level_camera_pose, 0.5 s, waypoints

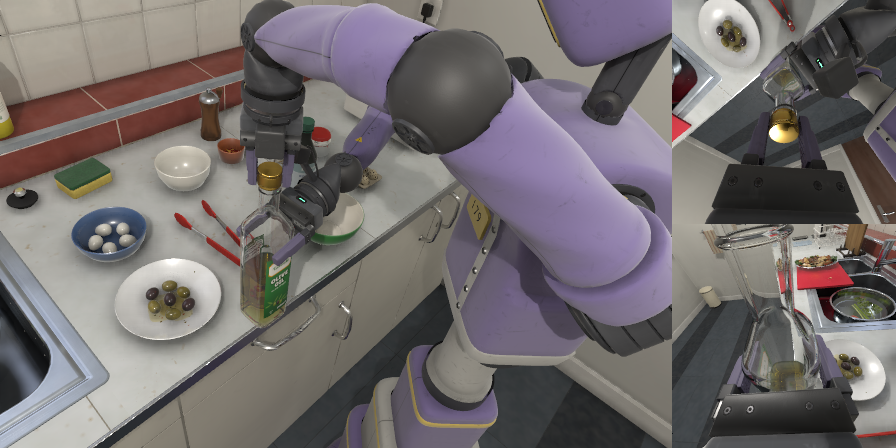R -38 481 463, -62 21 -75, -77 -1 64, 62. L -33 365 470, 1 100 0, 100 -1 4, 31. Camera 706, 9 68 73, 99 -14 0
R490620366438521425423499564062 L492591367501600500600499504031

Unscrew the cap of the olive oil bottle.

R491620366438521425423499564052 L492592367500600499600500504044
